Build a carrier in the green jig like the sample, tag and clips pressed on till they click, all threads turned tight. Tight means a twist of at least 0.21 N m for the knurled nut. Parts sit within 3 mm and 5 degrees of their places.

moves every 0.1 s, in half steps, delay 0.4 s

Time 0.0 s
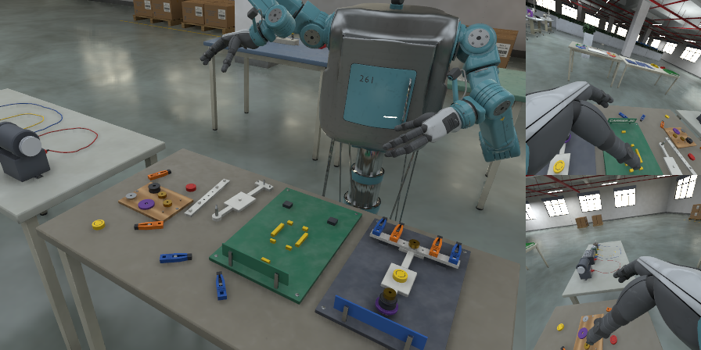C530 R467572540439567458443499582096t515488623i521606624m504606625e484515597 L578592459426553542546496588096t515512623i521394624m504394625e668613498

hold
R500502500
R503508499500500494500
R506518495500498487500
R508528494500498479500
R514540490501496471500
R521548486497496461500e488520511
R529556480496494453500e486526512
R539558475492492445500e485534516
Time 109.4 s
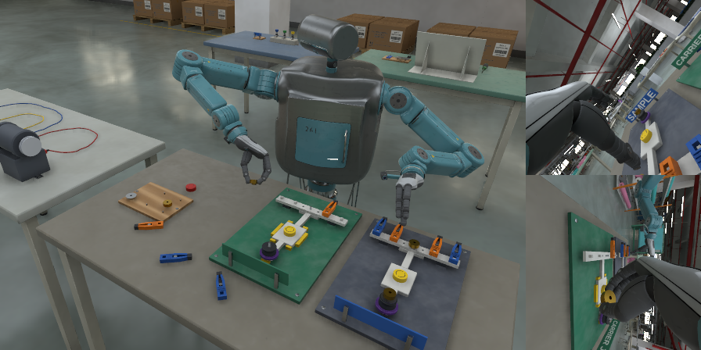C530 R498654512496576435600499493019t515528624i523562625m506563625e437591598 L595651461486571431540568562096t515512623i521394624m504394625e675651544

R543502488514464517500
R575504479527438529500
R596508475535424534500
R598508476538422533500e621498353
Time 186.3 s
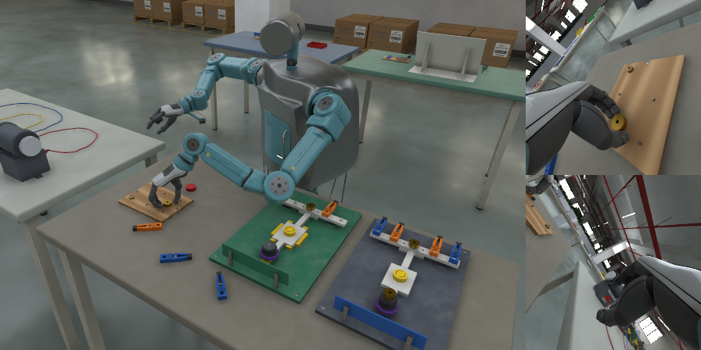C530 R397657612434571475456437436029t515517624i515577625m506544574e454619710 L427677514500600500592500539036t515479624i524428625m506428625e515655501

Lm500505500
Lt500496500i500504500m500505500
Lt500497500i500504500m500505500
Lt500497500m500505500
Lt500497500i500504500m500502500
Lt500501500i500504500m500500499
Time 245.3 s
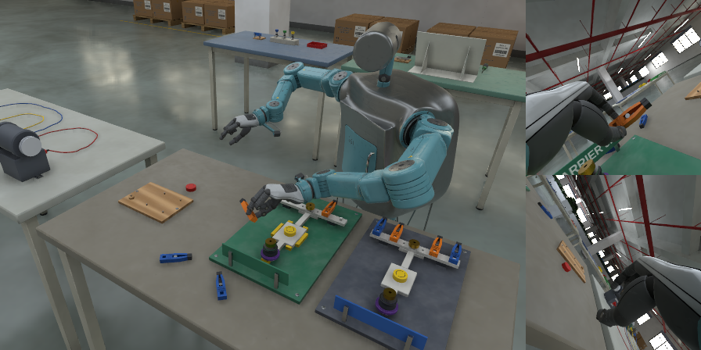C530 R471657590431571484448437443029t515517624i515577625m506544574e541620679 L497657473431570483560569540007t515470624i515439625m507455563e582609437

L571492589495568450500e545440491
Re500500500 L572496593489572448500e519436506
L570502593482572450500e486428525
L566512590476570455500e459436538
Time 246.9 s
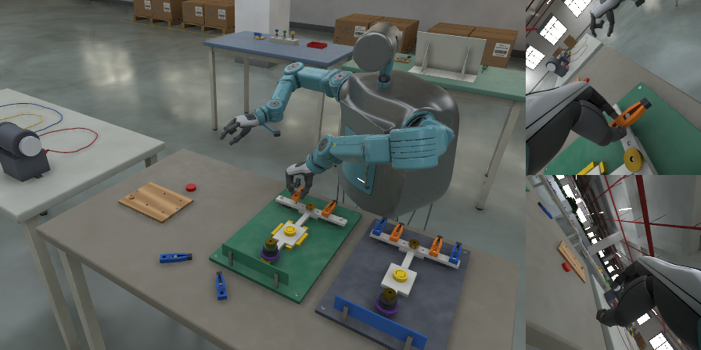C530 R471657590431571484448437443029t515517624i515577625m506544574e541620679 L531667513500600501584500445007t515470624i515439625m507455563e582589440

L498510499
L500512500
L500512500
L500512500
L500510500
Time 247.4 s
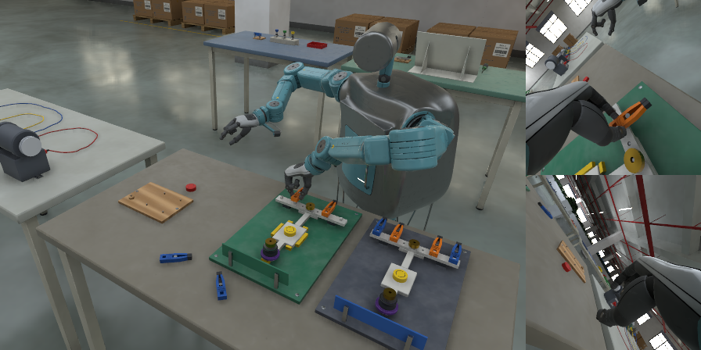C530 R471657590431571484448437443029t515517624i515577625m506544574e541620679 L531669513502600503584500446007t515470624i515439625m507455563e582590440

hold
hold
Lt502486496i502513496
Lt500497499i500503499
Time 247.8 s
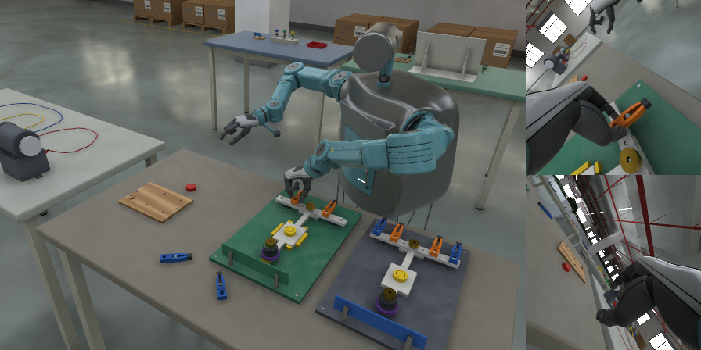C530 R471657590431571484448437443029t515517624i515577625m506544574e541620679 L531671513502600503584500446007t515470624i515439625m507455563e581592440

Lt500501500i500499500
Lt500501500i500499500
L500498500t500502500i500498500
L500492500t500502500i500498500
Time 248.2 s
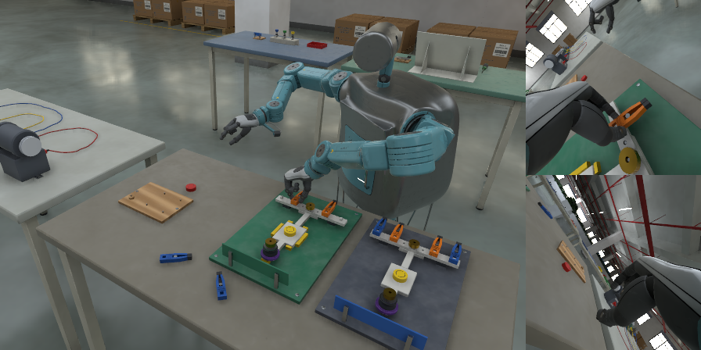C530 R471657590431571484448437443029t515517624i515577625m506544574e541620679 L531671513502600503584500446008t516470624i515438625m507455563e581592440

L500486500t500506500i500493500m500500502
L501480498499500497500m500503504
L505468489490500486500t500503500m500502508e502464513
L512462481482500476500m499501507e500452521
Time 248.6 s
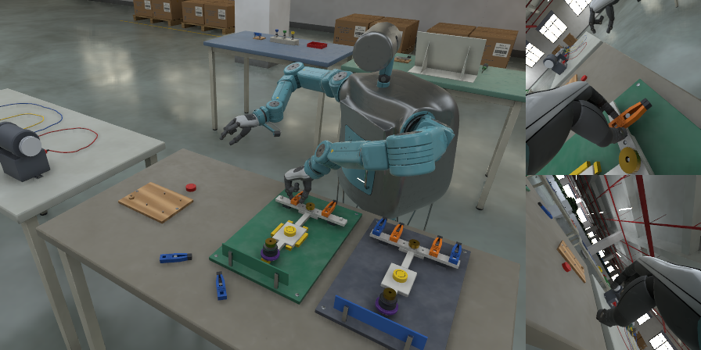C530 R471657590431571484448437443029t515517624i515577625m506544574e541620679 L531671513502600503584500446012t515473624i515436625m507455563e581592440

L516486482483500474500m499499506
L513514485488500479500m499499504
L505520491493500487500m500500502
L501508496m500499502
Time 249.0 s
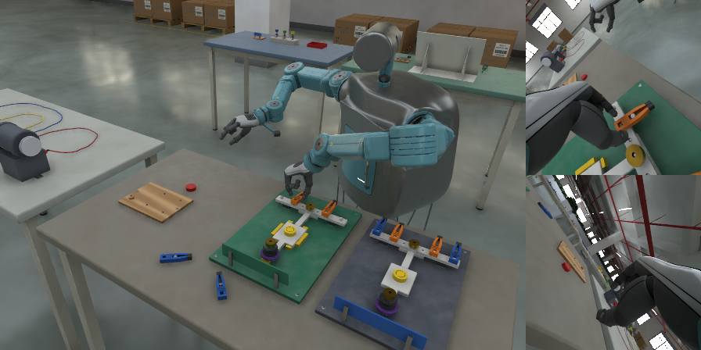C530 R471657590431571484448437443029t515517624i515577625m506544574e541620679 L532664511511599496584489446018t515477624i515429626m507458570e582585442

hold
hold
L500502500
L500506500
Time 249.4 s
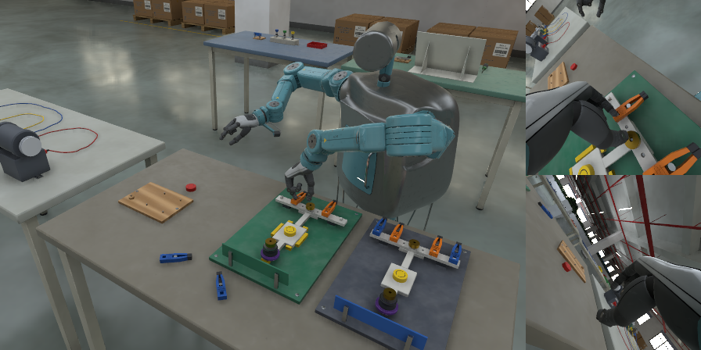C530 R471657590431571484448437443029t515517624i515577625m506544574e541620679 L534667509521597490582477447019t515477624i515429626m506457573e580584444

L500510500
L500514500i500501500
L502518501
L503522499
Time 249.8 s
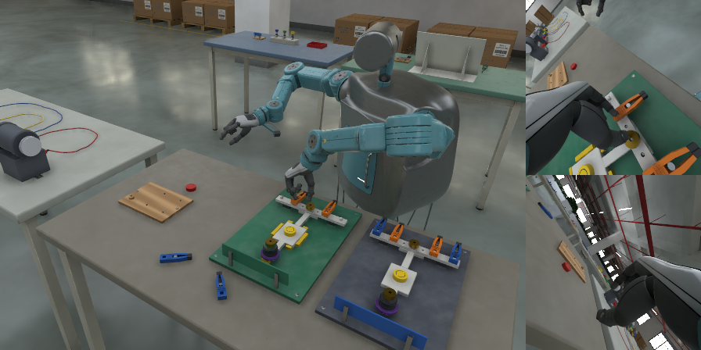C530 R471657590431571484448437443029t515517624i515577625m506544574e541620679 L535667509521597490582477447019t515477624i515429626m506456574e580584444

L505526497i500497501
L508528496i500495501
L509530497i499493502
Li499491502
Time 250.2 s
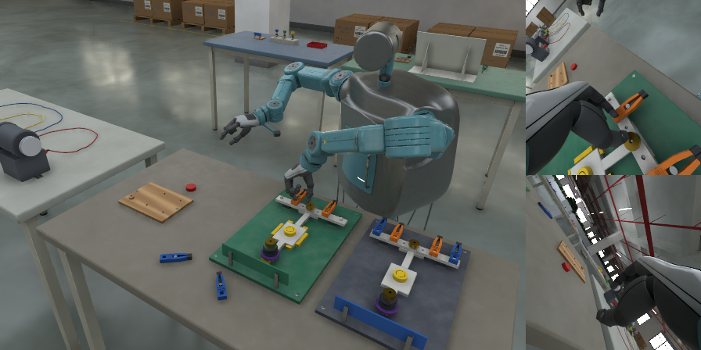C530 R471657590431571484448437443029t515517624i515577625m506544574e541620679 L534668509519598491582479447017t515477624i515434624m506456574e579585444

Li499489503
Li499488503
Li500487503
L511524493i500486503
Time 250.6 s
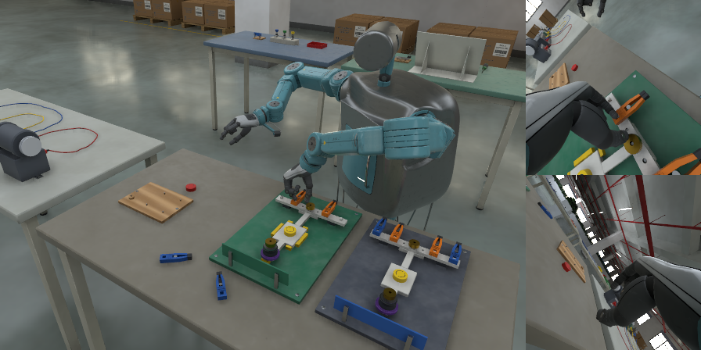C530 R471657590431571484448437443029t515517624i515577625m506544574e541620679 L533669510518598491582480447016t515477624i515436623m506456574e579586444

L513508492499500496500i500484503
L515490492501500498500i499484503
L510480495i499486503
L499470497499500502500
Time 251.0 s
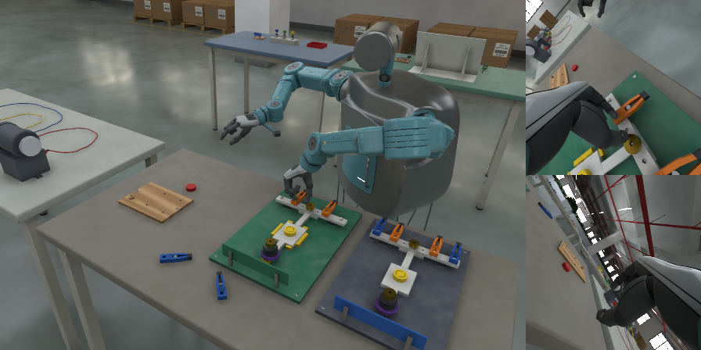C530 R471657590431571484448437443029t515517624i515577625m506544574e541620679 L533668509518598491582480447016t515477624i516435623m506456574e579585444

L488456484500496515500i500505499
L476446463501490530500i500511498
L461448436502484547500
L449458415501478557500
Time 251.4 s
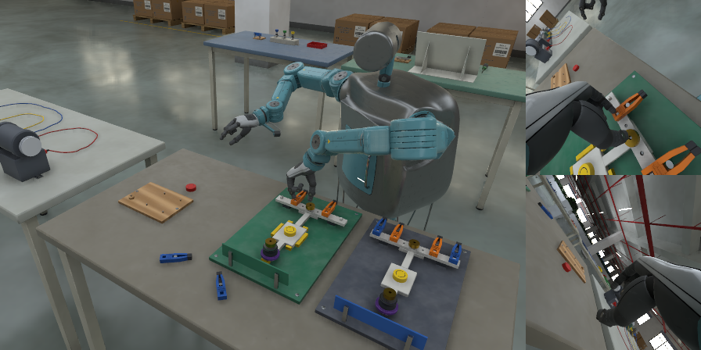C530 R471657590431571484448437443029t515517624i515577625m506544574e541620679 L535664508517598492583481447024t515477624i515418627m506456574e582584442

L442472404499476556500
L437482401497476551500i500502500e559560466
L435488400496476541500e541548477
L435494398495476530500e521538486
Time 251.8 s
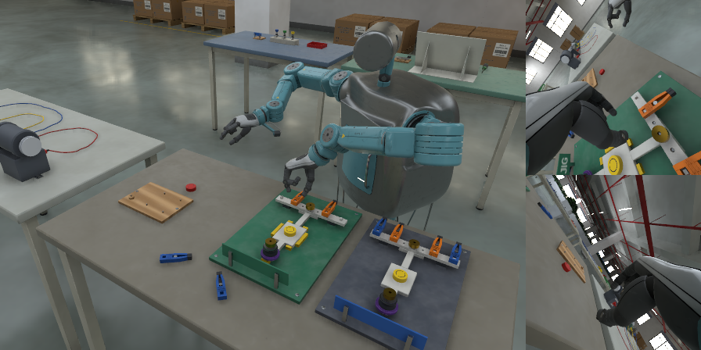C530 R471657590431571484448437443029t515517624i515577625m506544574e541620679 L526654496487599493590509457020t515477624i515428625m506456574e597587434

L435498398498476520500e506522494
L436502396500474513500
L433504398506476502500
L431508397509476492500
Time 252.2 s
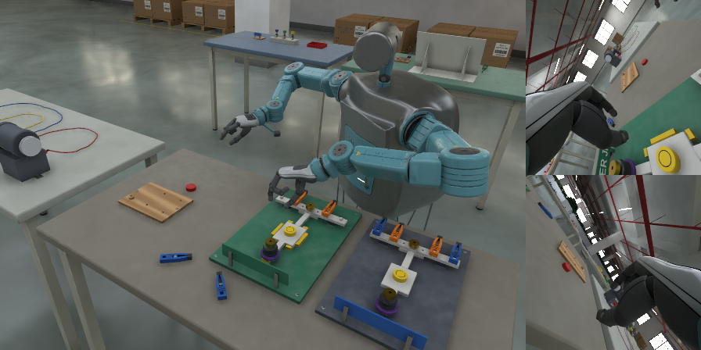C530 R471657590431571484448437443029t515517624i515577625m506544574e541620679 L511651474460590486589535472019t515477624i515429625m506456574e607598428

L431514397512476481500
L431520399517476474500e434492524
L437520407519478472500e428514524
L446528418520480470500e422530528
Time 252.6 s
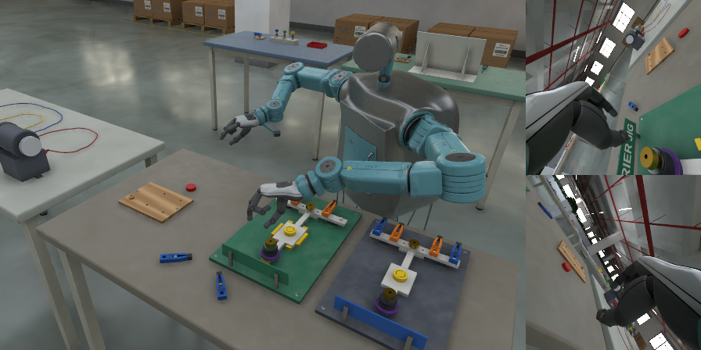C530 R471657590431571484448437443029t515517624i515577625m506544574e541620679 L497652452461590482592538490019t515477624i515429625m506456574e603599429

L452534433518484470500e415538537
L460544448517488472500
L469552459513490477500
L482554476509492486500
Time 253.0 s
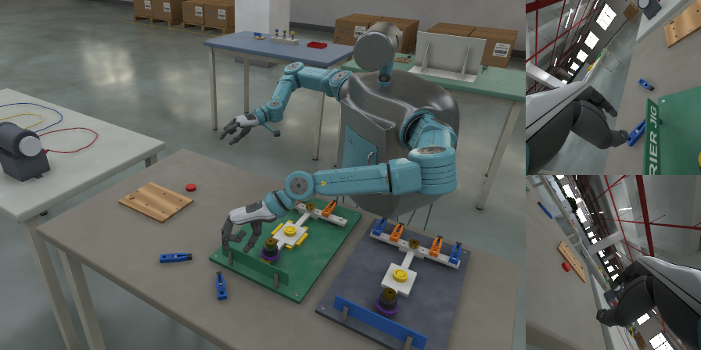C530 R471657590431571484448437443029t515517624i515577625m506544574e541620679 L485657432483598490598518510019t515477624i515429625m506456574e587600434

L495548490
L499528496
L501510498500500500500
hold
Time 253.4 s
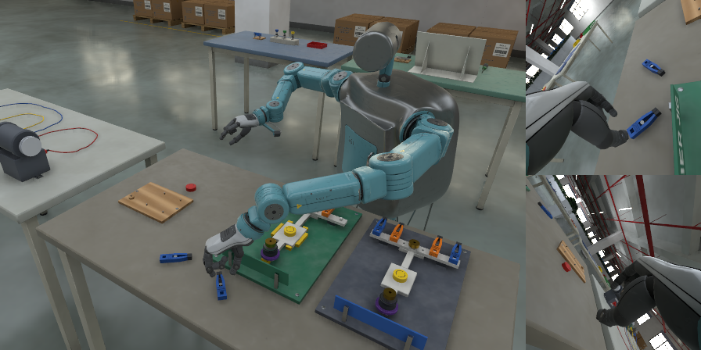C530 R471657590431571484448437443029t515517624i515577625m506544574e541620679 L479667423500600500598500518019t515477624i515429625m506456574e572609444

hold
L498512499
L497526501497500501500
L497534501
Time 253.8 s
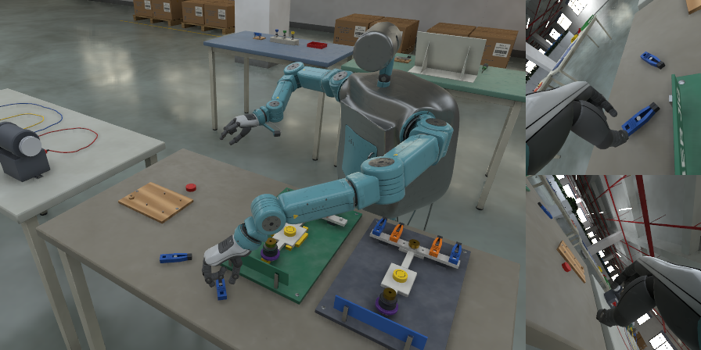C530 R471657590431571484448437443029t515517624i515577625m506544574e541620679 L479671423501600500598499518019t515477624i515429625m506456574e571612445

L500534500499500502500
L500528500
L500520500
L500510500
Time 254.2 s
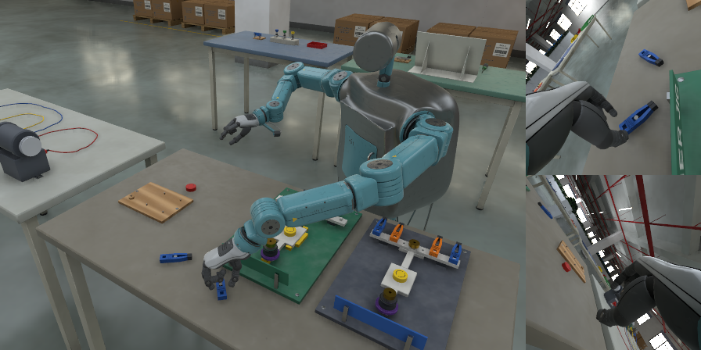C530 R471657590431571484448437443029t515517624i515577625m506544574e541620679 L478675423500600499598500518019t515477624i515429625m506456574e570614445

hold
hold
Lt500498500i500503500
L498502499t500496500i500505500
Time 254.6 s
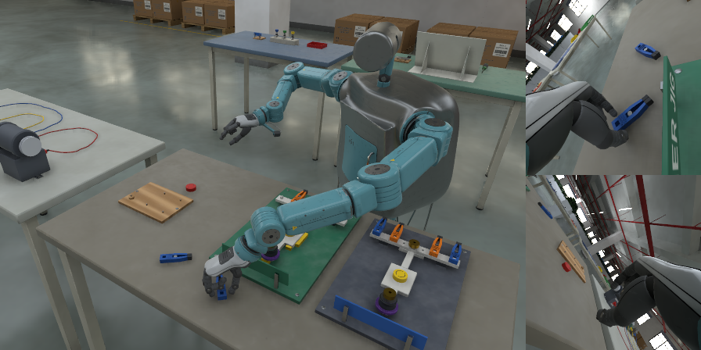C530 R471657590431571484448437443029t515517624i515577625m506544574e541620679 L478680423500600499598500518019t515477624i515429625m506456574e570617445

Li500505500
L499500502t500496500i500505500
Lt500497500i500505500
Lt500497500i501505500
Lt500497500i501506500
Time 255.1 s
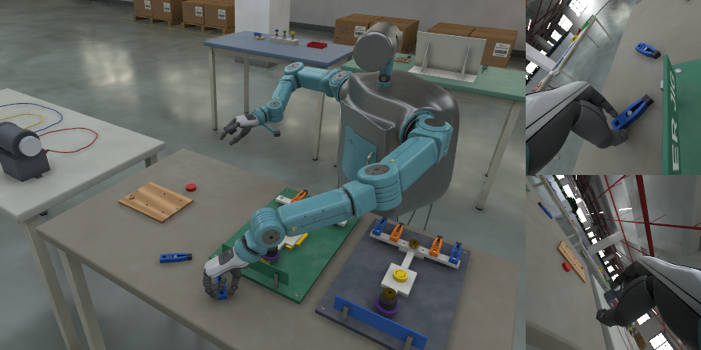C530 R471657590431571484448437443029t515517624i515577625m506544574e541620679 L478680423500600499598500518014t515474624i515433625m506456574e570617446

Lt500497499i501505498
L500496500t501488497i502512496m500500497
L500490500t502480493i503519492
L500482500t502478492i503519492m500500497
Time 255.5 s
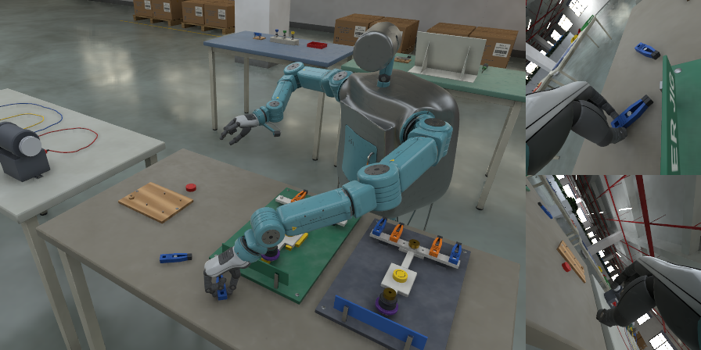C530 R471657590431571484448437443029t515517624i515577625m506544574e541620679 L478680423500600499598500518010t515472624i516437626m506456574e570617446

L500472500t502478493i503520492m500500497
L503446505498506499500m500500497
L505420516495514496500m500500497e511450491
L512400535485534493500m500500497e514434490
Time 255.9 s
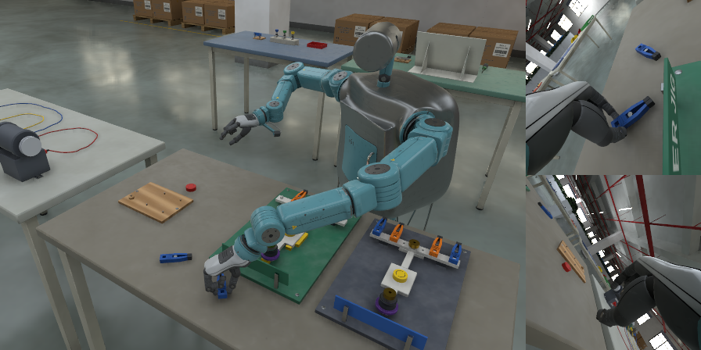C530 R471657590431571484448437443029t515517624i515577625m506544574e541620679 L478678423500600499598500518007t516470624i516439625m506456572e570616445

L518394556478556491500
L526408571469572491500m500500497
L532426579464582493500
L535446582463586499500t503479493m500500497
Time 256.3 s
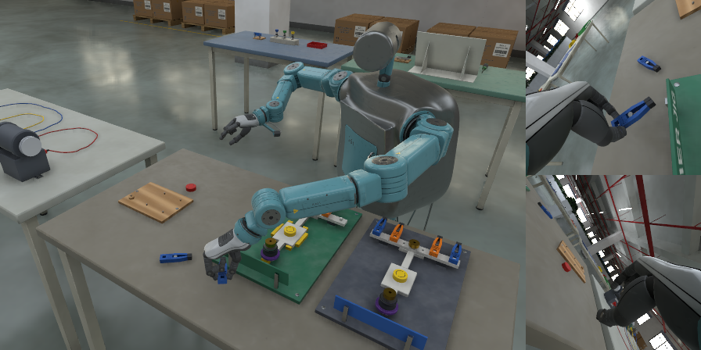C530 R471657590431571484448437443029t515517624i515577625m506544574e541620679 L479662427501600494600499506007t515470624i517439625m506456568e573606443

L538458581465586504500e535480482
L538470579465586510500e536488480
L537478576468588515500m500499498e536496480
L538490575471588518500e534508479
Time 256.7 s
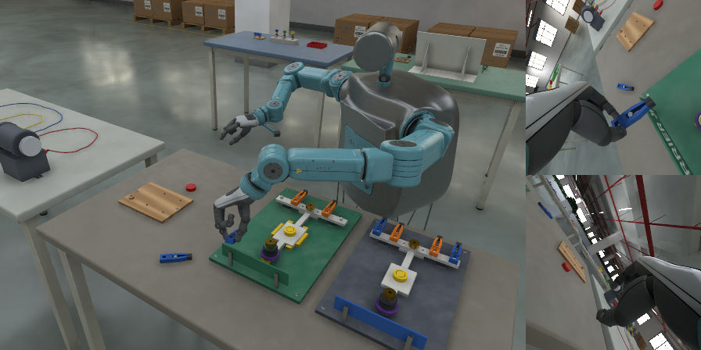C530 R471657590431571484448437443029t515517624i515577625m506544574e541620679 L485645442494595469587490452007t515470624i517439625m506456565e579597440

L537496570476586522500e536518478
L535504563480578523500e531522480
L530510553487568523500
L521520540491552516500
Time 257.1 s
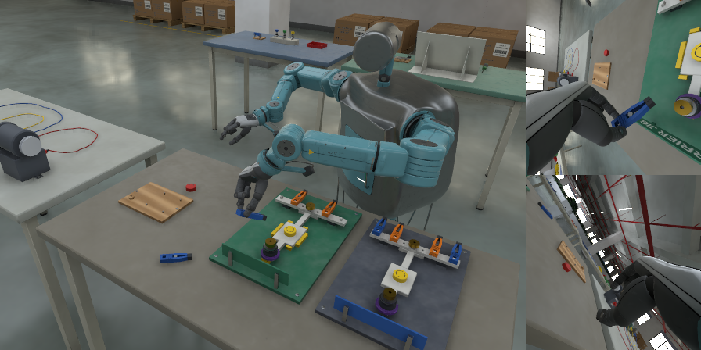C530 R471657590431571484448437443029t515517624i515577625m506544574e541620679 L492640458462584461544479413008t516470624i517439625m506455563e587596435

L513524525495536511500
L507516513498518506500t504479493
L503506505
hold
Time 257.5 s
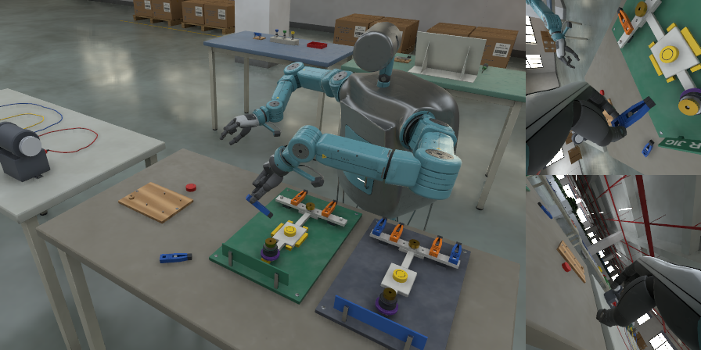C530 R471657590431571484448437443029t515517624i515577625m506544574e541620679 L498641470433571478501472404008t516470624i517439625m506455562e593601432

hold
hold
hold
B500498502
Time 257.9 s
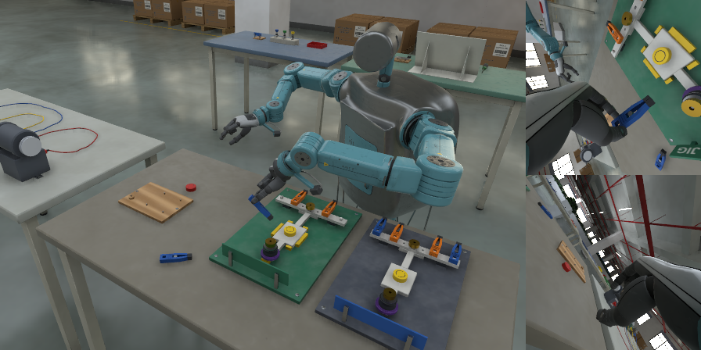C530 R471657590431571484448437443029t515517624i515577625m506544574e541620679 L498643472430569483494471405008t517470624i517439625m506455562e593603431

B500495508
B500490516
B500485524
B501480532
B501476540
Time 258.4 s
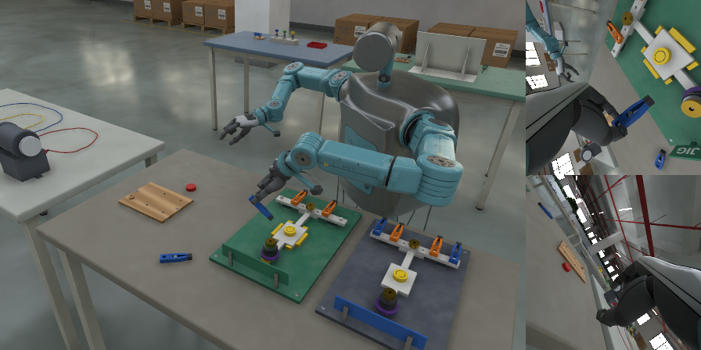C530 R470657589431571484448437442029t515517624i515577625m506544574e540620679 L499643471430570482495471404008t517470624i517439625m506455562e594603432

B501471548
B501467554
B502464559
B502461565
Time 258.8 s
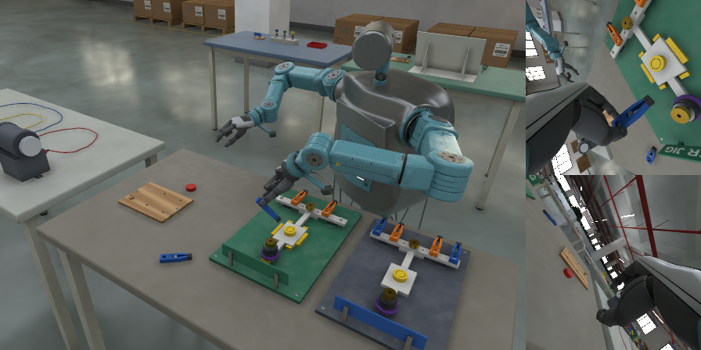C530 R465657582433571477454437438029t515517624i515577625m506544574e526620678 L505643468432570476504471404008t517470624i517439625m506455562e604603438

B502458570
B502455573
B503453576
B503452578
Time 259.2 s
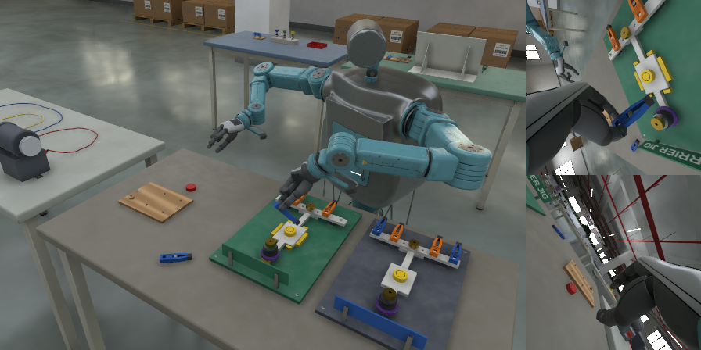C530 R458657568439571465466437430029t515517624i515577625m506544574e500620674 L519643463438569464522471407008t517470624i517439625m506455562e621603451

B503452580
B503452580
B503452579
Lt504479492 B503452578
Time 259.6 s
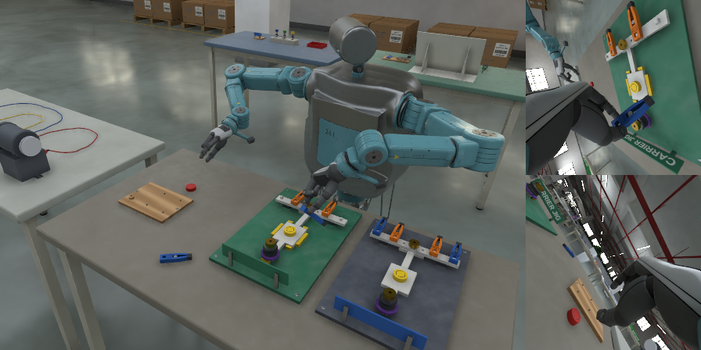C530 R453657549449571452484437424029t515517624i515577625m506544574e469620661 L537643461448569450543471415008t517470624i517439625m506455562e639603474

B503454576
B503456573
B503458569
B502461564
